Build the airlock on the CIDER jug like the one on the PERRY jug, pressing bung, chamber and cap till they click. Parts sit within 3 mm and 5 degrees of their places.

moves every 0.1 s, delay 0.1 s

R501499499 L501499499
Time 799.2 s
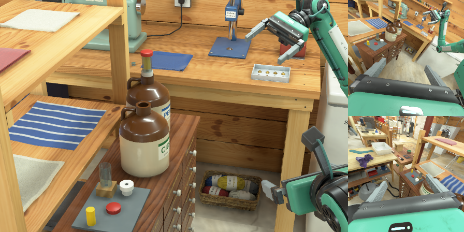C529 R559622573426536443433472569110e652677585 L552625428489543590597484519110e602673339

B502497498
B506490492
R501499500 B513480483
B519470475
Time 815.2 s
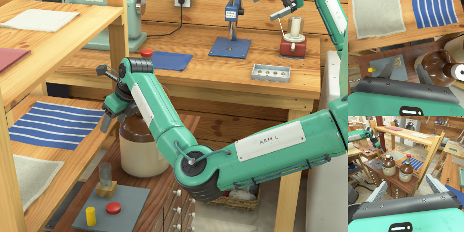C529 R575622673410536474463473589110e665677650 L452677560462589527558500581062e513651466

L490547482500495500500
L492544486501496500500
L495534490500497501500
L497523492500497501500
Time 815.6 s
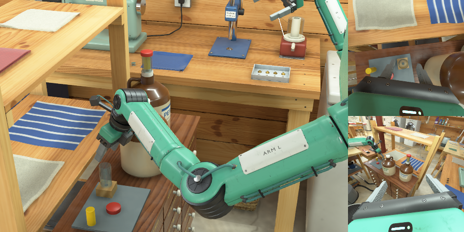C529 R575622673410536474463473589110e665677650 L448696554460588525552500585059e516658461

L499512495
hold
hold
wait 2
L500505501500500500495
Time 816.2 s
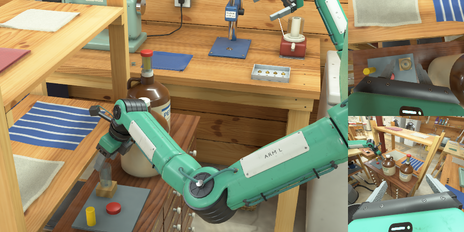C529 R575622673410536474463473589110e665677650 L447700552459588524550500586059e518661460

L500513502500500500492
L500518501
L500517500500500500497
L501513499
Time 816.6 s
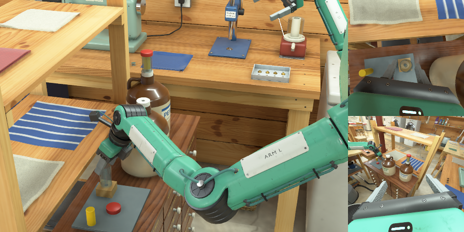C529 R575622673410536474463473589110e665677650 L446706553459588523550500586048e519662462

L501508499
L501503499
hold
hold
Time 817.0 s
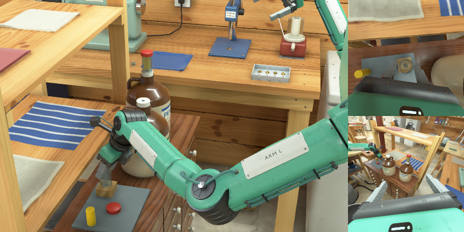C529 R575622673410536474463473589110e665677650 L446710553459588523550500586048e520663462

L501499499500500500475
hold
hold
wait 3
L501488498
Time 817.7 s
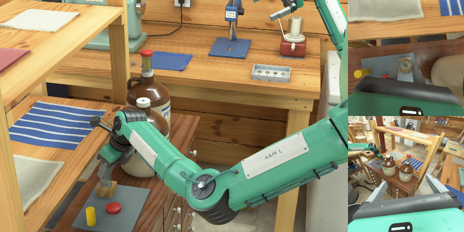C529 R575622673410536474463473589110e665677650 L446710554459588523550500586034e520663462

L501477499
L502468500501501500500
L504464502501502500500
L507456505500503500500
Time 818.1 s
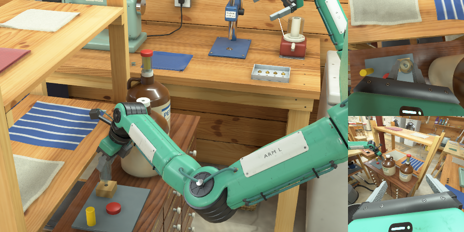C529 R575622673410536474463473589110e665677650 L447702554459588524551500586034e518661461

L509450507500504500500e491484505
L511446509500505500500
L511446509500505499500
L513446511500505499500
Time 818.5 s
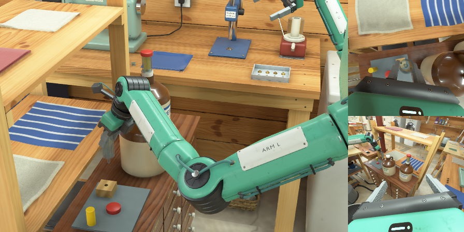C529 R575622673410536474463473589110e665677650 L450682557461588526556500583034e514654462

L516448513500505500500
L521452518500506500500
L526457523500506500500
L531465528500506500500
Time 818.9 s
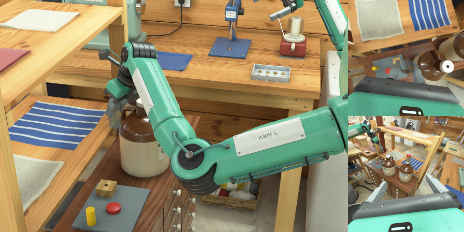C529 R575622673410536474463473589110e665677650 L457661563463588529562500579034e510645466

L535473531500506500500
L537483533500506500500e502495528
L537490532501505500500e504500528
L530496526501504500500e505503523
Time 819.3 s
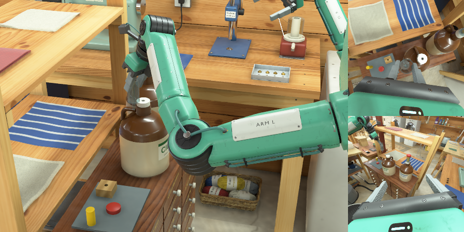C529 R575622673410536474463473589110e665677650 L470650575466588532569500573034e510640476

L521498518500503500500e504501517
L511499508e502499509
L504499501
hold
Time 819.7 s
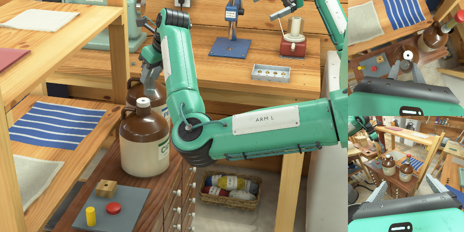C529 R575622673410536474463473589110e665677650 L480649584467588533572500570034e511640483

hold
L497499505
L493499511
L490500517
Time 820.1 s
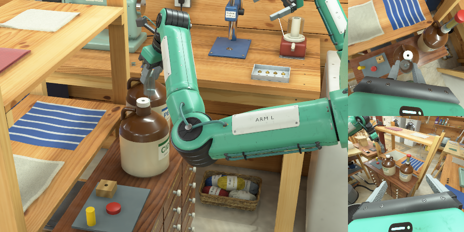C529 R575622673410536474463473589110e665677650 L479649585467588534572500570034e511640483

L489501518500500500500
L491502514
L494502507
L498504502
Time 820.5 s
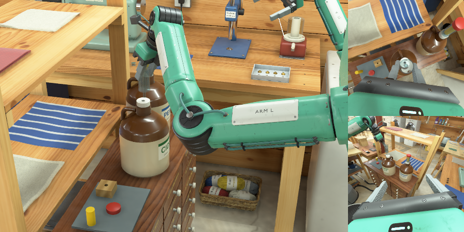C529 R575623673410536474463473589110e665677650 L475650592468589533572500570034e512637490

L500506499
L501508498
L501510498
L501513499
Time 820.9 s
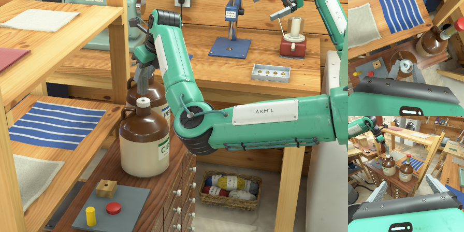C529 R575622673410536474463473589110e665677650 L474652593467588533572500570034e513638491

L501515499
L501510498
hold
hold
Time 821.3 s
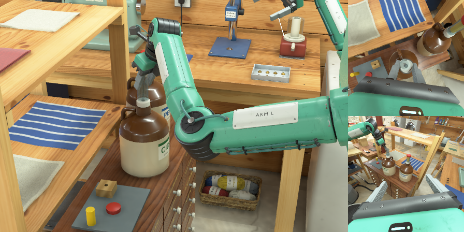C529 R575622673410536474463473589110e665677650 L474658593468588533572500570034e513641490

L501505499499500499500
L501511499498500498500
L500513499498500498500
L500517499497500497500
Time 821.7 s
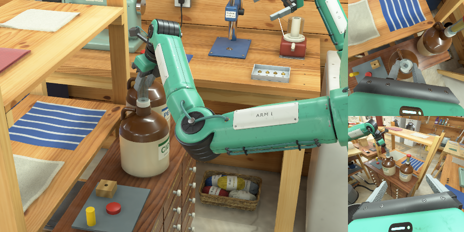C529 R575622673410536474463472589110e665677650 L474659593468589533572500570034e514641490

L500518500
hold
hold
L500518499
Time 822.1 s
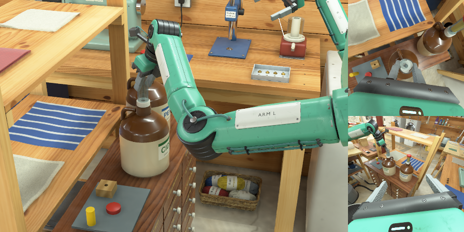C529 R575622672410536474463472589110e665677650 L474659593468589533572500570034e514641491

L500517499
L500512499498500498500
L501506498499500499500
L501502498
L501498498500500500500
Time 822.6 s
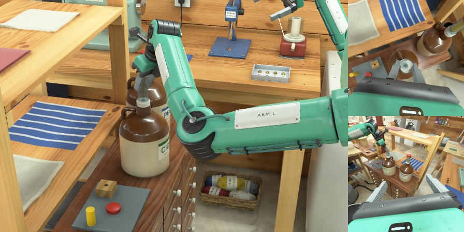C529 R575623673410536474463473589110e665677650 L474659593468589533572500570034e514641490

L502497498
hold
hold
hold
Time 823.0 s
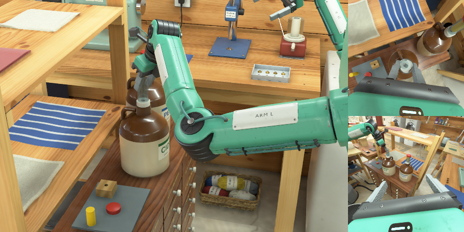C529 R575622673410536474463473589110e665677650 L474659593468589534572499570034e513641489

L501498498
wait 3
L501498498500500500522
hold
hold
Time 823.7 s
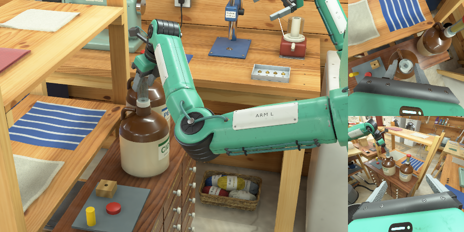C529 R575622673410536474463473589110e665677650 L474659593468589534572499570056e513641489

hold
L501500499
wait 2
L502487499
L501476498
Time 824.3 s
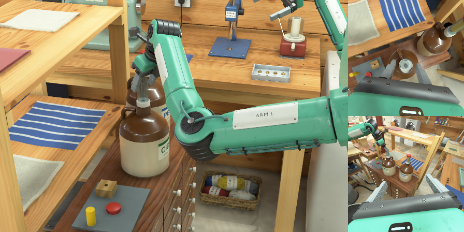C529 R575622673410536474463473589110e665677650 L474659593468589533572500570056e513641489

L498471491500499500500
L493475481500498500500
L486484466500496500500
L480493453500495500497
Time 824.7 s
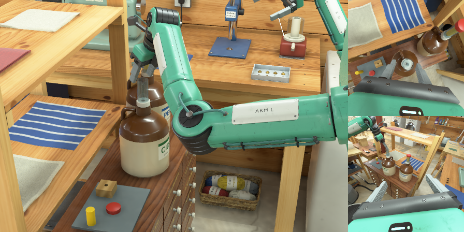C529 R575622673410536474463473589110e665677650 L473649590468589533571500571056e511636488

L477499446500494500500
L477502446500493500500e497509463
L479508449500492500500e500513465
L480515451500491500500
